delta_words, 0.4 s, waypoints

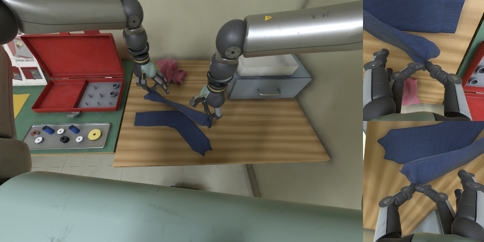R 108 481 339, -2 100 3, -57 -4 82, 0, tips 0 -23 143, 23 77 145, 0 -12 139, -23 78 145. L -144 483 477, 3 100 0, -100 3 -4, 0, tips 0 12 143, 23 -78 145, 0 -4 142, -23 -78 145. Base. Camera 585, 0 85 53, 100 0 0

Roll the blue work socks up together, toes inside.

R left 18 down 33 near 55 ccw 1t500526488i500501500m500473475r500500500 L left 20 down 34 near 59 ccw 1t500473484i500500500m500533476r500500500 B500500500
